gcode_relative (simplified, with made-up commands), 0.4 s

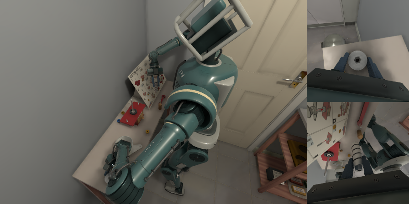R 332 -192 205, -30 49 -82, -86 -52 0, 26. L 354 435 31, 23 52 -82, 91 -40 0, 53. Base. Camera 44 593 839, 26 -67 -69, -93 -37 0

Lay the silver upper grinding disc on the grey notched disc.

T1 G91 G1 X0.0 Y0.0 Z0.0 A0.0 B0.0 C0.0 S17.7
T2 G91 G1 X9.8 Y-38.6 Z70.2 A-0.2 B0.1 C-11.7 S47.4
